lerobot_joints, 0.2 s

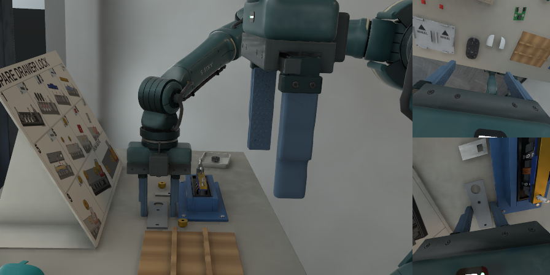R joints 94 20 -116 74 -78 67 -39, 536 -110 12, -1 1 -100, -100 -1 1, 41. L joints -31 128 35 99 121 -84 28, 438 342 253, 0 0 -100, 0 -100 0, 110. Torso joints 345. Base. Camera 521 709 360, -8 -97 -25, -100 7 5
{"right_j1.pos": 94.1, "right_j2.pos": 19.6, "right_j3.pos": -116.4, "right_j4.pos": 74.0, "right_j5.pos": -78.2, "right_j6.pos": 67.2, "right_j7.pos": -39.3, "right_grip.pos": 37, "left_j1.pos": -30.5, "left_j2.pos": 127.7, "left_j3.pos": 34.8, "left_j4.pos": 98.7, "left_j5.pos": 121.3, "left_j6.pos": -83.8, "left_j7.pos": 27.9, "left_grip.pos": 100, "t1.pos": 345.3, "forward.pos": 0.0, "left.pos": 0.0, "turn_left.pos": 0.0}

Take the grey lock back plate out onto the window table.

{"right_j1.pos": 94.6, "right_j2.pos": 19.7, "right_j3.pos": -116.1, "right_j4.pos": 74.2, "right_j5.pos": -77.9, "right_j6.pos": 67.7, "right_j7.pos": -39.3, "right_grip.pos": 46, "left_j1.pos": -30.5, "left_j2.pos": 127.7, "left_j3.pos": 34.8, "left_j4.pos": 98.8, "left_j5.pos": 121.3, "left_j6.pos": -83.8, "left_j7.pos": 27.9, "left_grip.pos": 100, "t1.pos": 345.4, "forward.pos": -0.2, "left.pos": -0.1, "turn_left.pos": 0.0}
